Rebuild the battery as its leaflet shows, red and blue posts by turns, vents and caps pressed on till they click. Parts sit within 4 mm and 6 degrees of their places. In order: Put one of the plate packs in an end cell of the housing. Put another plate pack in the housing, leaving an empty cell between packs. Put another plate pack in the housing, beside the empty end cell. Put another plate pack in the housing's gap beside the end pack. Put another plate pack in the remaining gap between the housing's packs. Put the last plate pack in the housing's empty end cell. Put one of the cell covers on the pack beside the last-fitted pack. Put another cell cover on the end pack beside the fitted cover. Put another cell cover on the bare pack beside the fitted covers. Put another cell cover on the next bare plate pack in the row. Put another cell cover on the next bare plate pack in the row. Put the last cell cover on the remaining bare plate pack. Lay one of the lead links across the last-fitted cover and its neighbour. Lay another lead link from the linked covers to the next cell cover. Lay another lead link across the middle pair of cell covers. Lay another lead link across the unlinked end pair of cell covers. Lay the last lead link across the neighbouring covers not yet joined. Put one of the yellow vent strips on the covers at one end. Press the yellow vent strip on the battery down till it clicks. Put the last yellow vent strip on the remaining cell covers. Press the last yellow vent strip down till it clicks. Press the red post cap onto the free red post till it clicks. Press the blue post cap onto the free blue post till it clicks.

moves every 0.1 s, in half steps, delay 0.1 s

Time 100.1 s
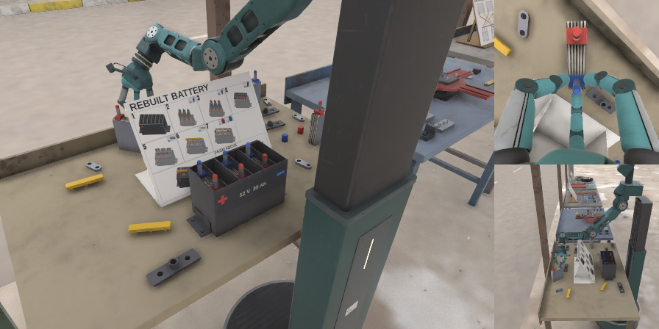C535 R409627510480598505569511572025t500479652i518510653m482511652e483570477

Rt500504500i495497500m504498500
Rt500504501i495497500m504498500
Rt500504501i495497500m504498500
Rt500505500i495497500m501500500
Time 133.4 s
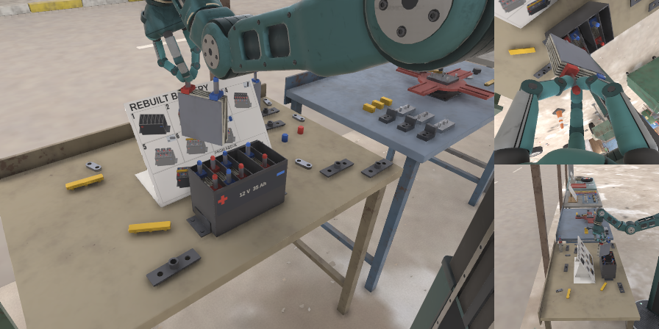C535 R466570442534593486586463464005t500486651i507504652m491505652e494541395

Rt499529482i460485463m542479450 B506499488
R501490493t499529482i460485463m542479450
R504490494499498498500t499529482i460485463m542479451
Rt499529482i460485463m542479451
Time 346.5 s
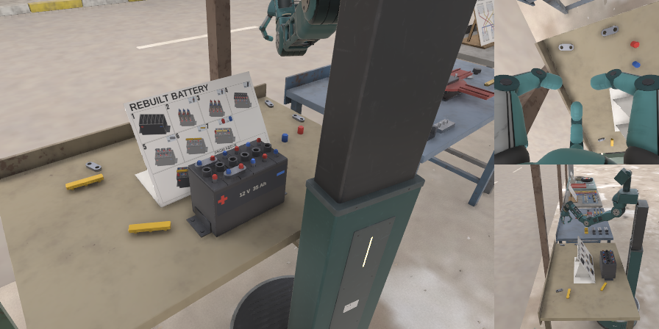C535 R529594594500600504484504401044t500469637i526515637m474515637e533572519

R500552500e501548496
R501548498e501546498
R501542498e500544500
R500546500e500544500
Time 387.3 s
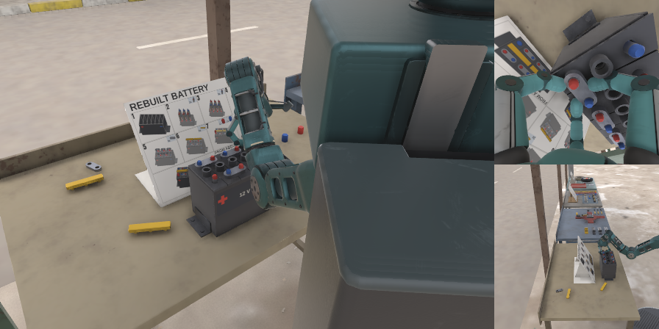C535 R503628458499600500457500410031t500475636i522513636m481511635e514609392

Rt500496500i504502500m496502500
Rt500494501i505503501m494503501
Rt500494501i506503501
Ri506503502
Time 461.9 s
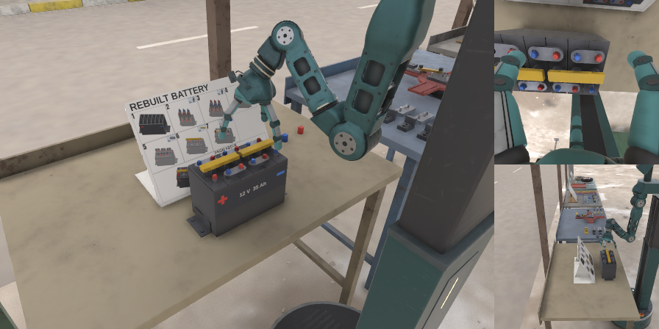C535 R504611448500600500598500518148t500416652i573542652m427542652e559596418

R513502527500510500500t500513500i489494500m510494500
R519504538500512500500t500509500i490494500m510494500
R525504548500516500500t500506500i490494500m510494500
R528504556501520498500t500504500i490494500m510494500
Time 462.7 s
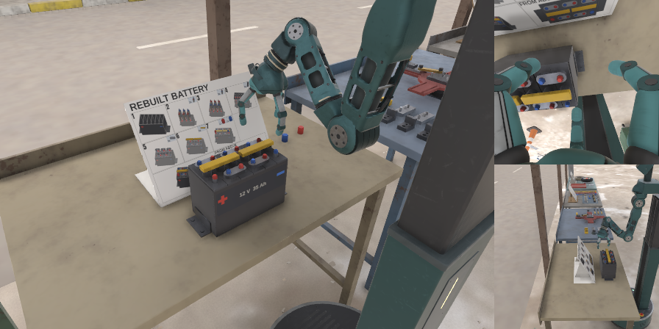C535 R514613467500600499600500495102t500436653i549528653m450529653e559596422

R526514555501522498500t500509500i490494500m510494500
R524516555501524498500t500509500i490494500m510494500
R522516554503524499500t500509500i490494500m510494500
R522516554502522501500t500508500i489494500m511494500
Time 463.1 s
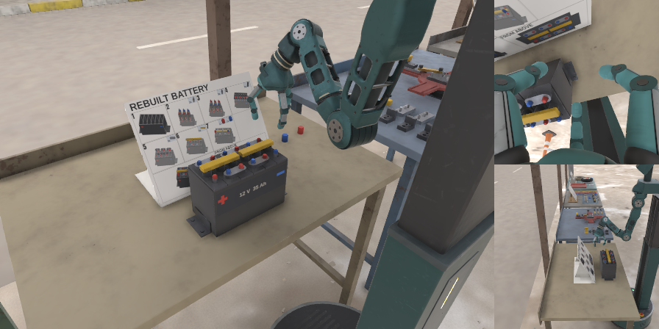C535 R520616480501600498597499478077t500447653i538522653m462522653e559595426

R523518552502522501500t500511500i489494500m511494500
R523520552503522499500t500512500i489494500m511494500
R522518551503522499500t500512500i495497500m505497500
R522518549502524501500t500512500i495497500m505497500
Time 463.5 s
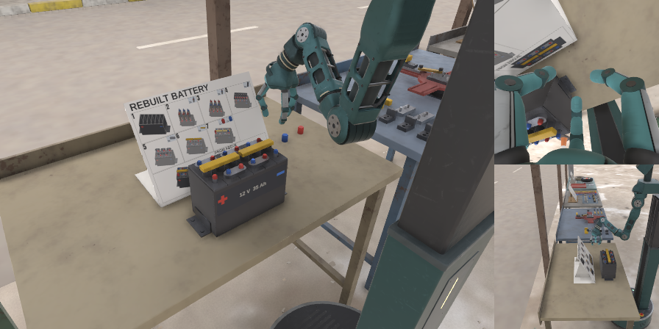C535 R524620491501600499592499462050t500460653i525515653m474515653e559594430

R522520549502524501500t500513500i498499500
R522520549501522498500t500502499i494497498m506497498
R522520549501522498500t500502500i499500500m501499500
R522520549502522501500t500501500i499500500m501499500
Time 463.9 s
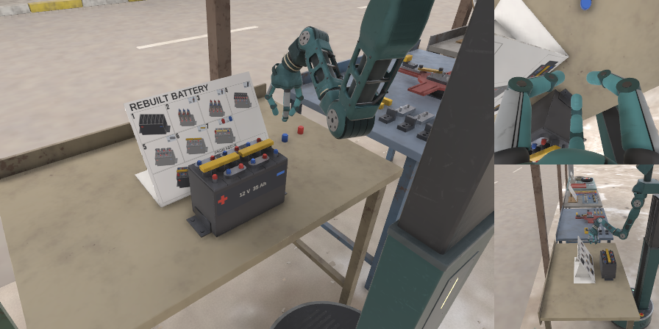C535 R529624502501600499585499447036t500470652i521512652m478512652e559593434

R522520549502522501500t500507499i496498499m504498499
R523520547503524499500t500502500i501501500m499500500
R523518547503524499500t500502500
R523520547500522500500
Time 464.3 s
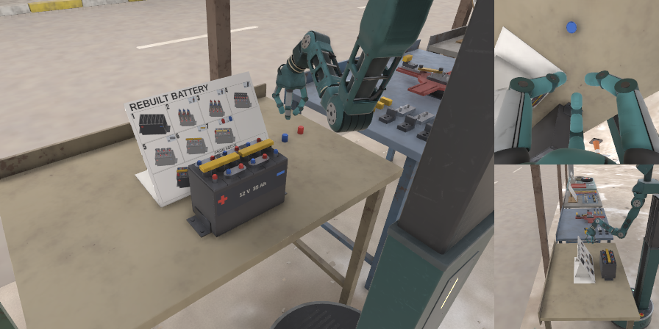C535 R534629512500600500574499433032t500474652i520512652m480512652e560592439

R523520547500522500500
R526520546502522501500
R526520546503522499500
R524520546501524498500
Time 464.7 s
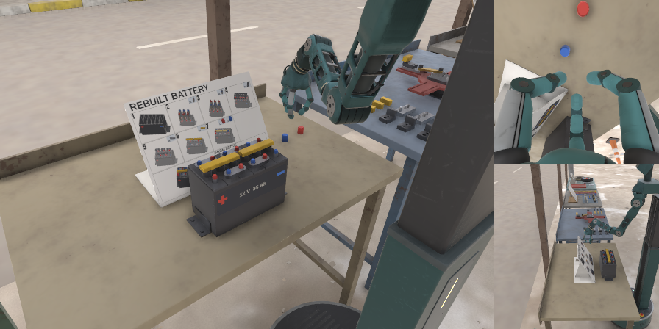C535 R540633523500600499562500421035t500474652i522513652m478513652e560590445

R523520547501524498500
R523520547502522501500
R524520546502522501500
R526520546503522499500
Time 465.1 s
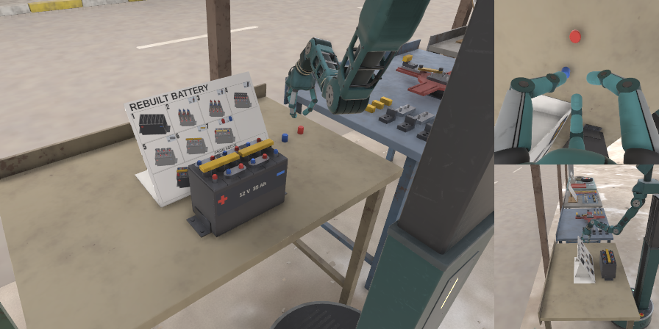C535 R545638533500600499547499412035t500474652i522513652m478513652e561587451

R523518543503520499500
R520516537501518498500
R515512528500514500500
R512508521502510501500
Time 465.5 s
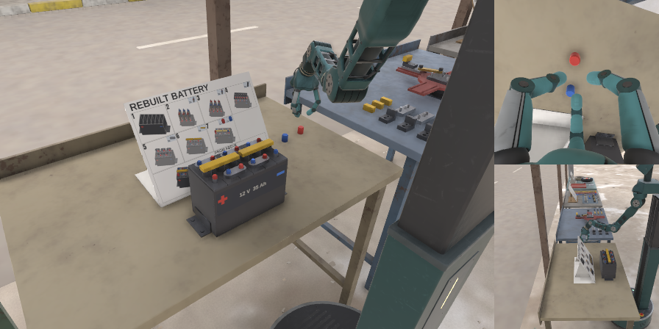C535 R550642541500600499534499406035t500474652i522513652m478513652e561582459

R505504512502506501500
hold
hold
R500518500501500498500
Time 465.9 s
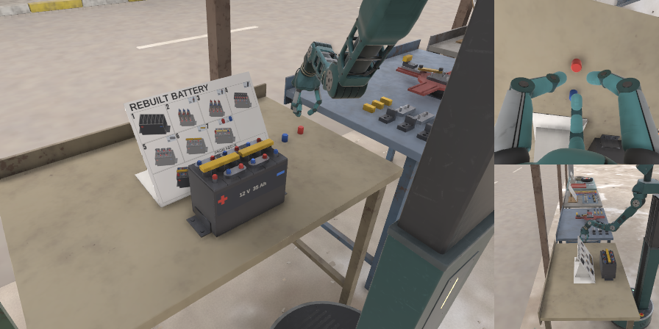C535 R551642544500600500530500405035t500474652i522513652m478513652e561581461

R500536500
R499550502
R501554503
R502552501
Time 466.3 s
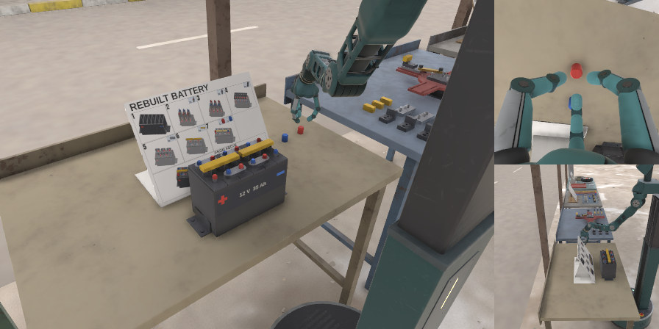C535 R551651544501600500530500405035t500474652i522513652m478513652e561580462

R500544500
R500532500
R500520500
R500510500
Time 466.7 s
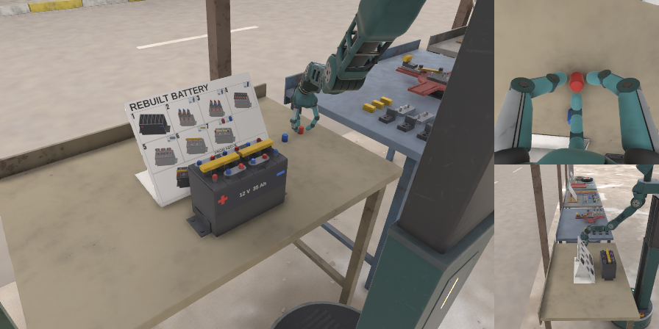C535 R551659544501600500530500405035t500474652i522513652m478513652e561577466

hold
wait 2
Rt500502500i498499500m502499500
Rt500505500i496498500m504498500
hold
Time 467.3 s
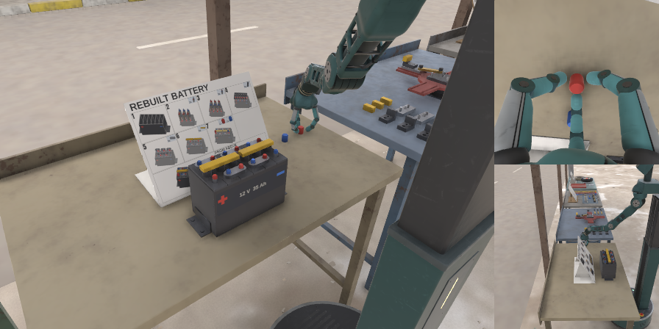C535 R551660544501600500530500405033t500475652i522512652m478513652e561577466

Rt500505500i496498500m504498500
Rt500505500i496498500m504498500
Rt500505500i496498500m504498500
Rt500505500i496498500m504498500
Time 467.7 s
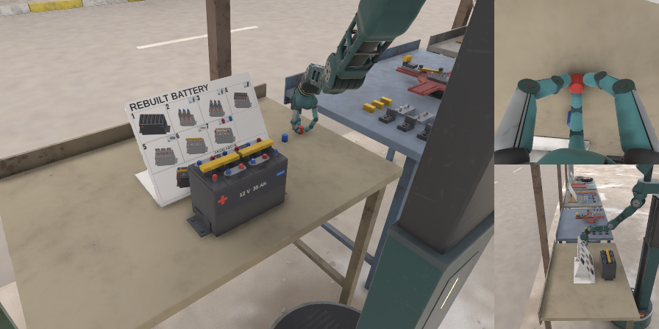C535 R551660544501600500530500405022t500482652i517510652m483510652e561577466

Rt500499500i496498500m501500500
Rt500512494i484491491m516491491
Rt500525485i470482477m531482477
R500498500t500535475i461477462m540477462
R500484500t500533476i462478464m539477464
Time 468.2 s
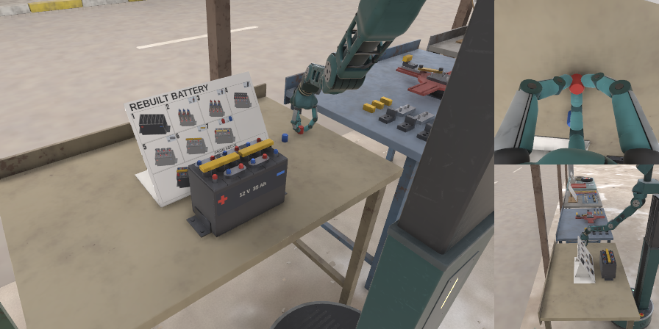C535 R551660544501600500530500405016t500484652i514508652m485509652e561577466

R500470500i463478466
R500466500t500532478m538478465
R499470497
R500480500
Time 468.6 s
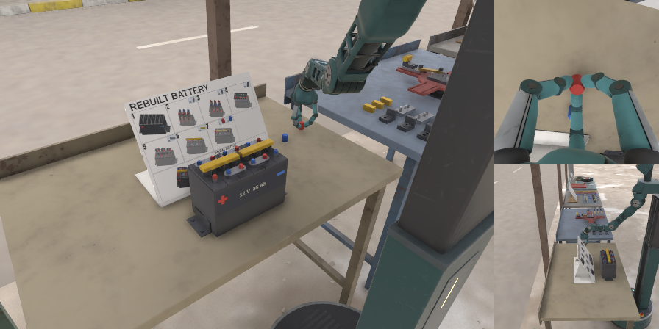C535 R551655544500600500530500405015t500485651i514508651m485508651e561579464

R500494500
R500500500
hold
B499500499
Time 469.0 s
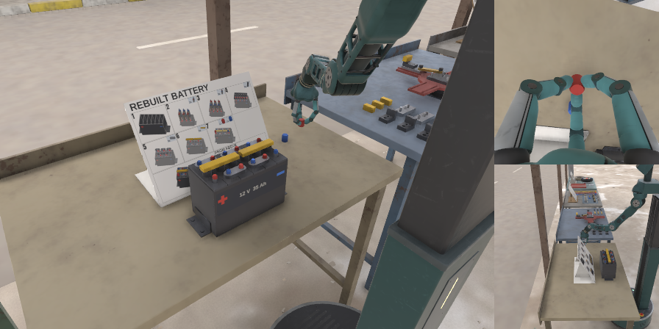C535 R551652544501600500530500405015t500485651i514508651m485508651e561580463

B491500493
B478500483
B470501477
R508494493 B473501479
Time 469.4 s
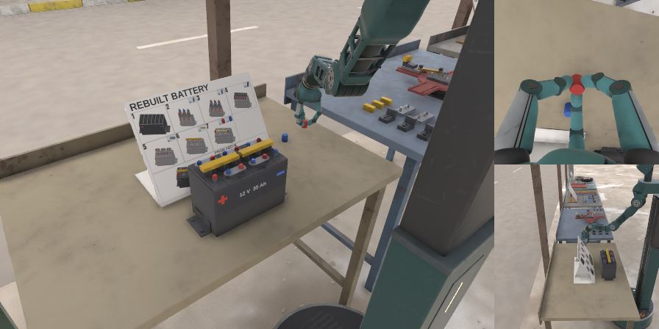C535 R556653542501600500528499404015t500485651i514508651m485508651e565579460

B486500490
hold
hold
hold
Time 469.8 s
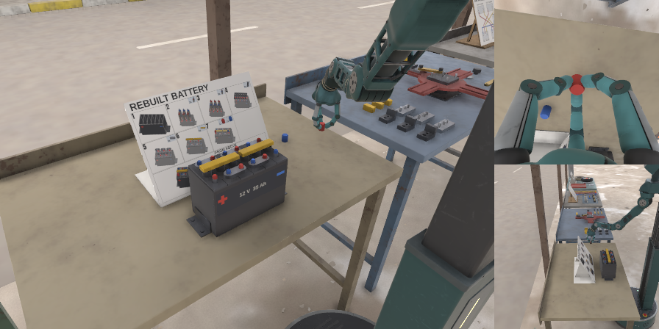C535 R568651534500600501524501403015t500485651i514508651m485508651e572580454

hold
hold
hold
hold
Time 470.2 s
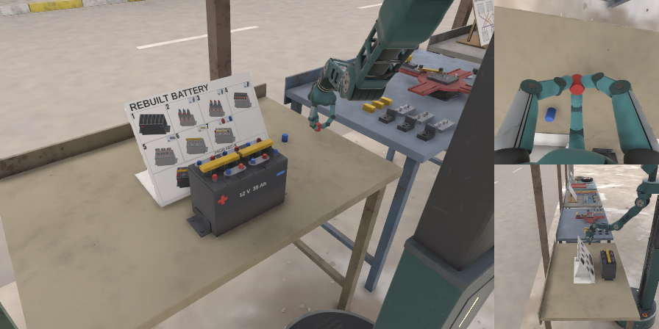C535 R566653536501600500525500403015t500485651i514508651m485508651e571579455

hold
hold
R491496492500496500500
R484484476500494500500
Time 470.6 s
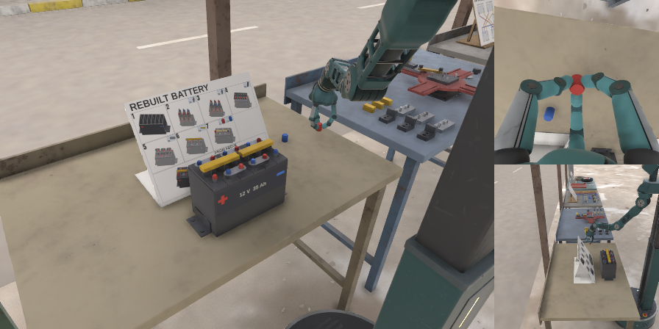C535 R566653536501600500525500403015t500485651i514508651m485508651e572580455

R473474460500488500500
R460468450500484500500
R443464439500480500500
R436458431498476499500
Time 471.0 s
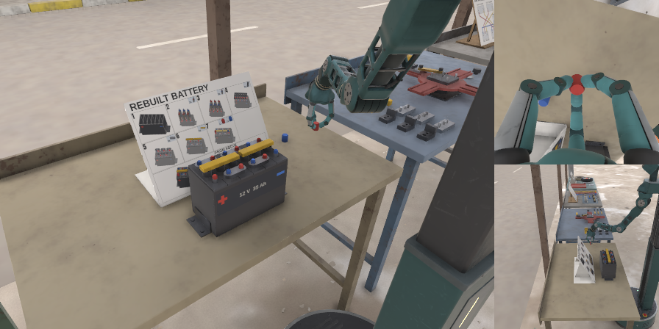C535 R560648529501600501533500405015t500485651i514508651m485508651e570585446

R436454427497474501500
R437452423497474501500
R438452421499474502500
R437454423499474502500
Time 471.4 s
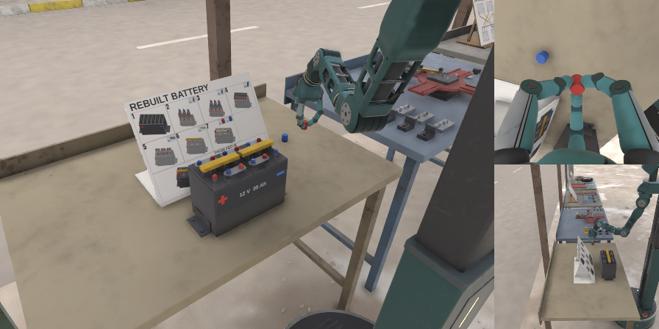C535 R547638513501600501549500413015t500485651i514508651m485508651e567591433

R434454424498474499500
R434454424498472499500
R437454423497472501500
R438456421497472501500
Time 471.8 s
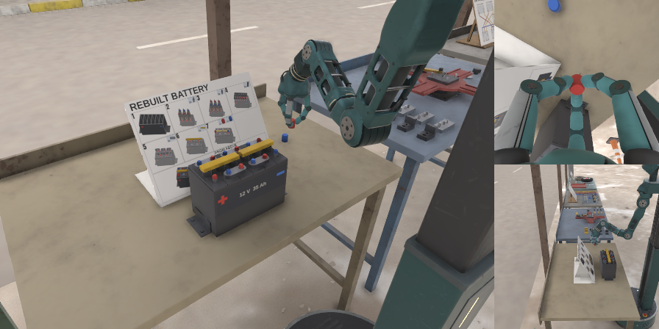C535 R533628497501600501565501424015t500485651i514508651m485508651e565594424

R438456421497472501500
R439456419497470501500
R439458419498470499500
R438462417498470499500
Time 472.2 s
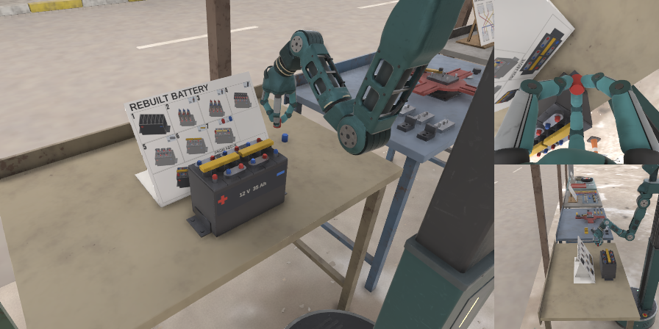C535 R520618479500600501580501440015t500485651i514508651m485508651e563594419

R438466415497470501500
R439470413497468501500
R440476411497468501500
R441482410497468501500
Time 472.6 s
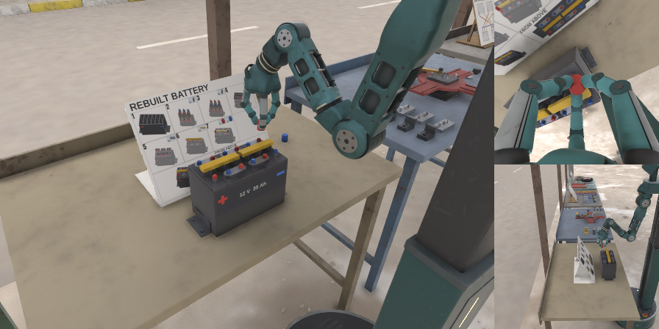C535 R507611461500600501591500460015t500485651i514508651m485508651e559594417

R442490408498468499500
R440494407498468499500
R440498407497468501500
R442502408497468501500
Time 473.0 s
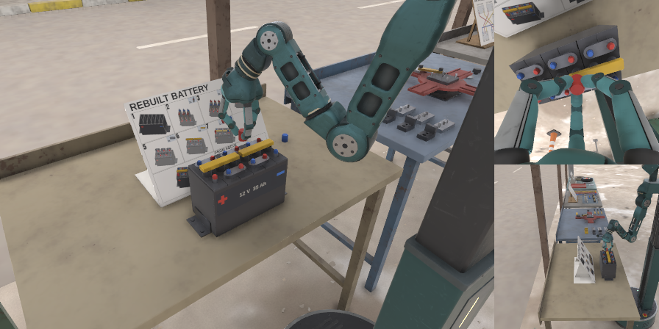C535 R495608441501600501598499482015t500485651i514508651m485508651e555594413

R447506416497470501500i462479465m538477465
R452510425497474501500
R462510442499480502500
R473508460499484502500
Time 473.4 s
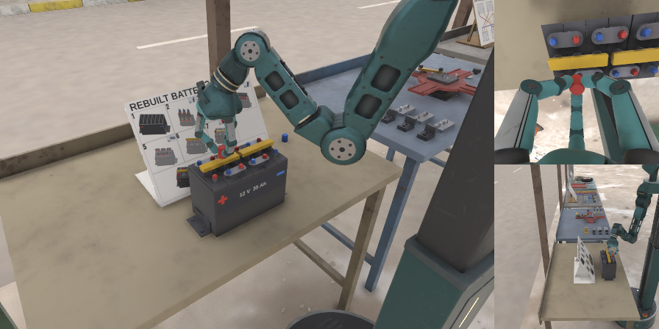C535 R483609423501600500600499504015t500485651i514508651m485508651e550593410

R487504479m538477464
R496502494m538477464
Rm538477464
Rm538477465
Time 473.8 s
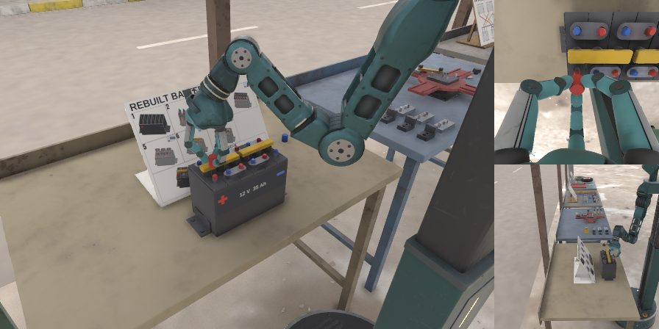C535 R480610417500600500599500512015t500485651i514508651m485508651e548593409

R500502500m538477465
R501512498m538477465
R503522499m538477465
R503522499m538477465
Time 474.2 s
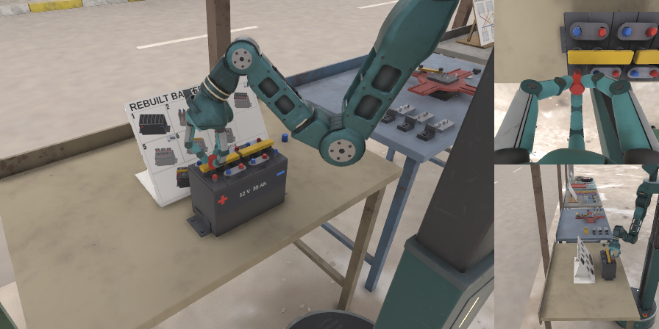C535 R480611417500600500599500511015t500485651i514508651m485508651e549593408

R503518499i462479465m538476465
R503516499i462479465m538476465
R501518498i462479465m538476465
R500520500i462479465m538476465
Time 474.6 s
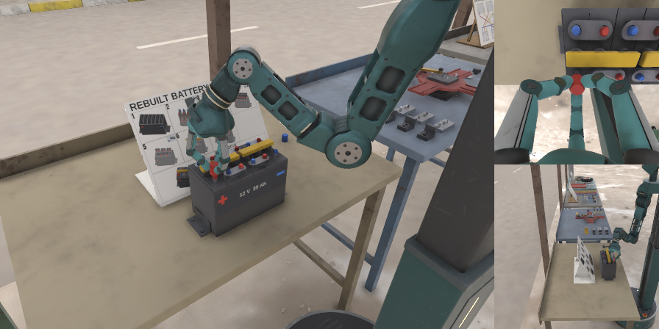C535 R480616417500600500599500511015t500485651i514508651m485508651e552594408

R500520500i462479465m538476465
R500518500i462479465m538476465
R500514500i462479465m538476465
R500508500i462479465m538476465
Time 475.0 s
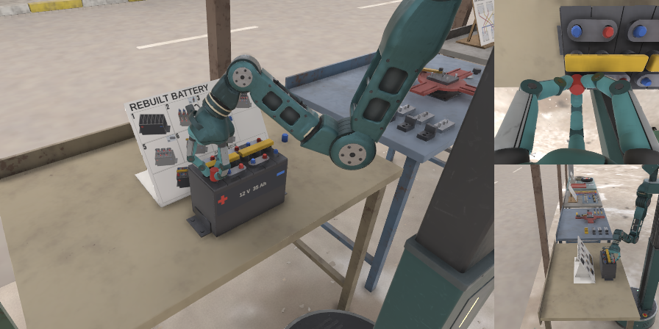C535 R480620417500600500599500511015t500485651i514508651m485508651e554594407

Rt499531479i462479465m538476465
Rt499531479i462479465m538476465
Rt499531479i462479465m538476465
Rt499531479i462479465m538476465
R500506500t499531479i462479465m538476465
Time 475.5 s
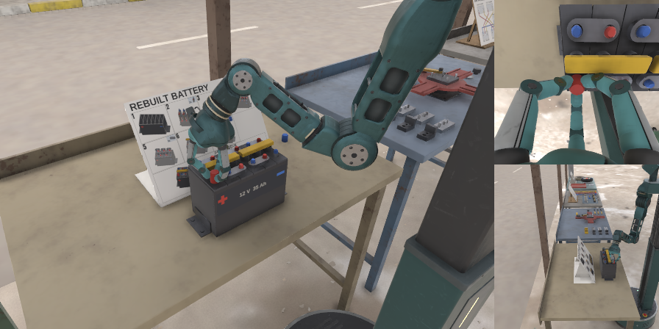C535 R480621417500600500599500511015t500485651i514508651m485508651e555594407

R500514500t499531479i462479465m538476465
R500520500t499531479i462479465m538476465
R500528500i462479465m538476464
R499530502t500532478m538478465
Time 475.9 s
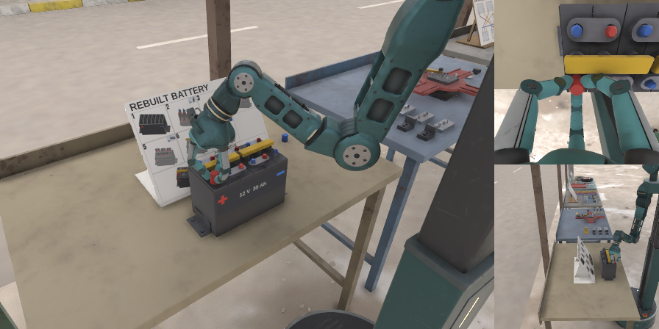C535 R480622416499600501599501511015t500485651i513508651m486508651e555595407

R499530502
hold
R499528502
R499516502
R499506502
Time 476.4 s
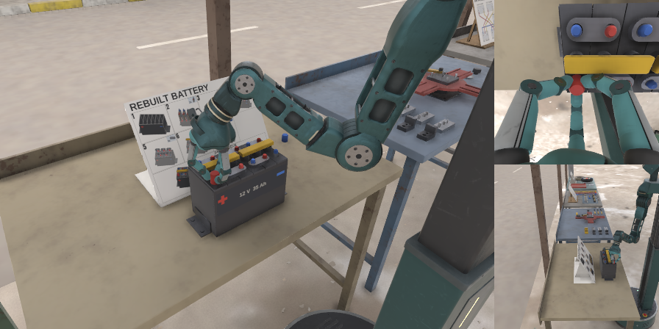C535 R480622416498600502599501511015t500485651i513508651m486508651e556595407

R499496502
R499490502
R499490502
hold
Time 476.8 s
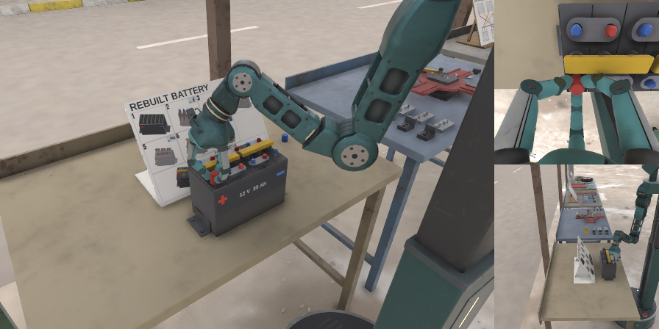C535 R480622416501600500599499511015t500485651i514508651m486508651e555595407

hold
R499490502t500518491i478487486m522487486
Rt500500499i499500500m501500500
Rt500499500i501500500m499500500
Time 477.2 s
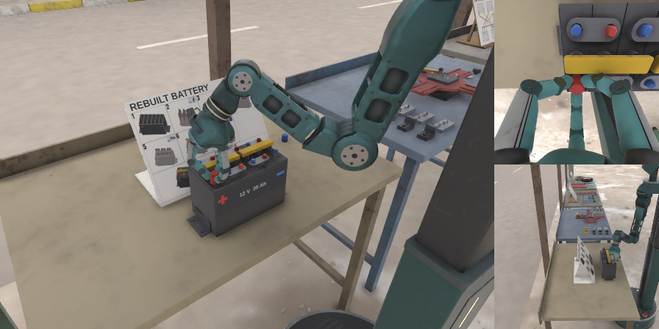C535 R480621417500600500599500511016t500485652i514508652m485509652e555595407

Rt500499499i501501499m499500499
Rt500499500i501501499m500500499
Rt500498500m500500499
Rt500496500i503502500m499501499
Ri502501500
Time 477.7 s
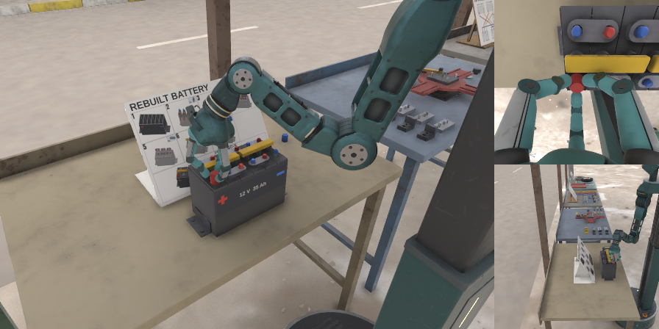C535 R480620417500600500599500511022t500482651i516509651m482511652e554594407

Rt500498500m499501499
hold
R503494499t500499500i501501500m499500500
R501480498t500498501i502501501m499501501
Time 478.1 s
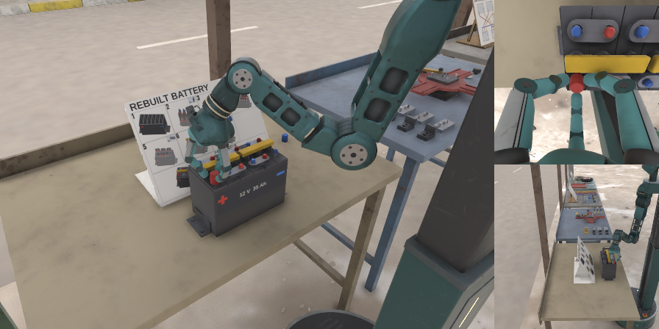C535 R480620417500600500599500511026t500479651i518510651m481511651e554594407

R503466508500502500500i502501501
R510458522501506498500t500498501i502501501
R520462545501512498500
R530476573498520499500t500499500
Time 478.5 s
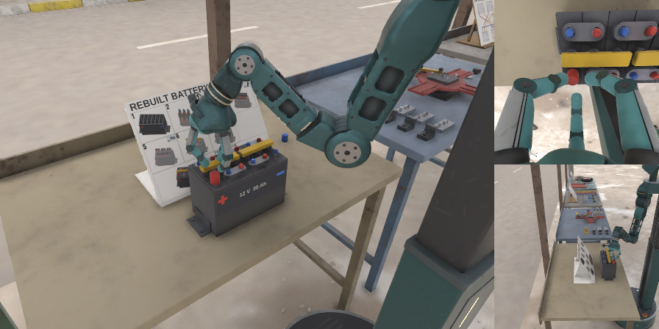C535 R482613420500600500600500508030t500477652i520511652m479512652e552594408

R539490593498524499500
R543498599500526500500
R544502597500526500500
R542504594501524498500
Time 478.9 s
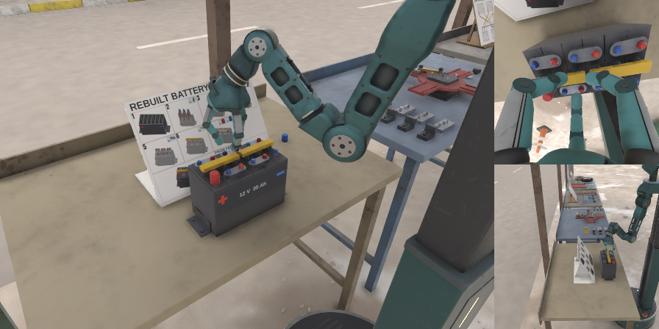C535 R490611439500600499600500490031t500476652i520512652m479512652e553594413

R540508595503524499500
R542510594502526501500
R544514595500526500500
R545516593501524498500
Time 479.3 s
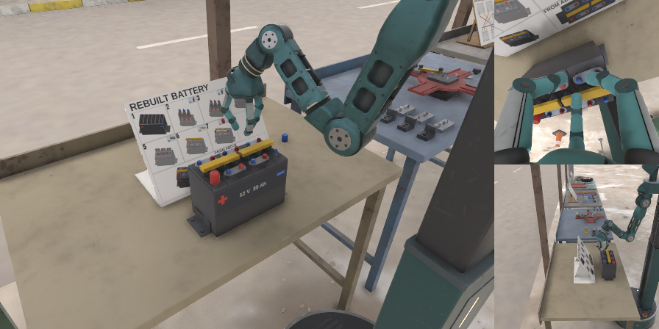C535 R499613460499600498596500472031t500476652i520512652m479512652e555593418

R546522591503524499500
R549526588502524501500
R551530585502524501500
R551534585503524499500
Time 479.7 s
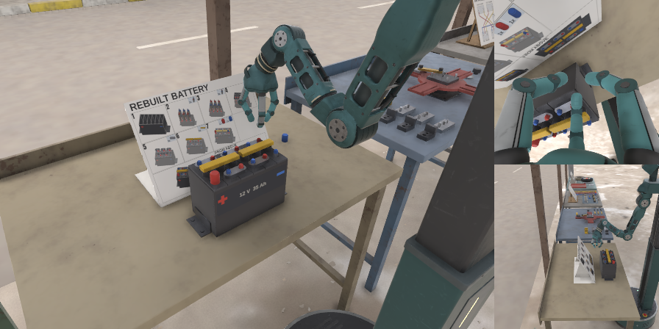C535 R510618479499600498589500455031t500476652i520512652m479512652e558593424

R551538585503524499500
R550540582502522501500
R547540583502522501500
R547542583503522499500
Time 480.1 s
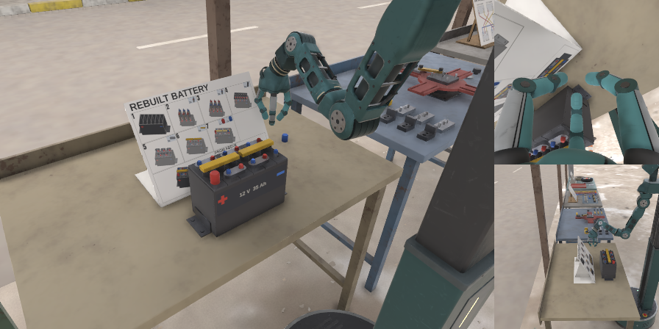C535 R520626497499600498580500440031t500476652i520512652m479512652e560591430

R543544583503522499500
R538546584503522499500
R535544582503520499500
R531542576503518499500
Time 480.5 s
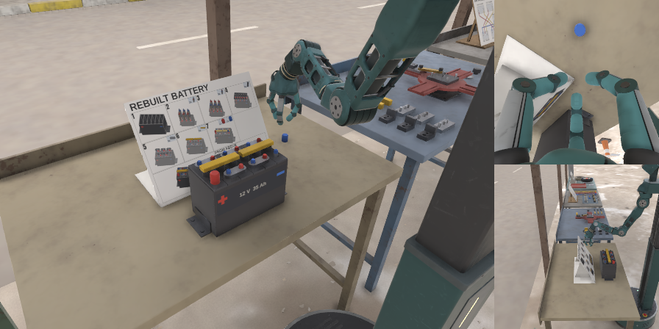C535 R530636516499600499569500428031t500476652i520512652m479512652e561588439

R523534564503514499500
R516526548501512498500
R509516530
hold
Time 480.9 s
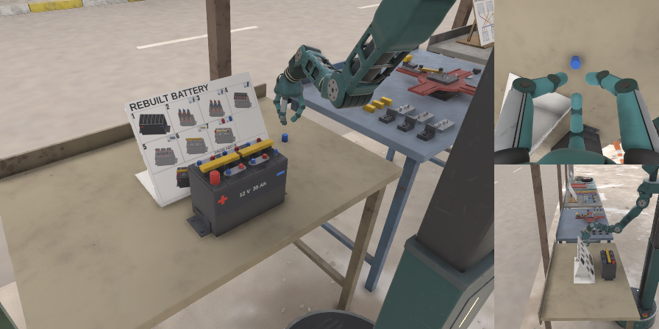C535 R535643528500600499561499421031t500476652i520512652m479512652e561582450

R500500500502500501500
hold
hold
R497518501t500498500i502501500m498501500
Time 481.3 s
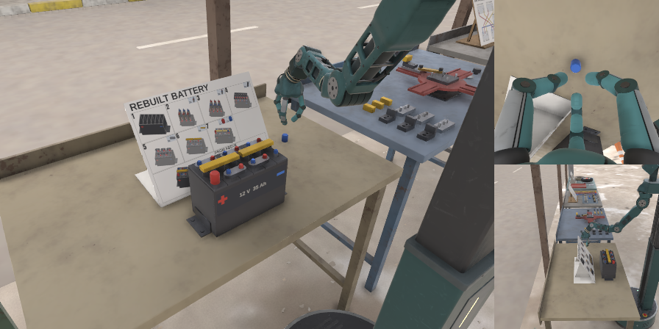C535 R535643529500600499561500421031t500476652i520512652m479512652e561581451

R497538501
R497550501502502501500
R497552501
R498550499
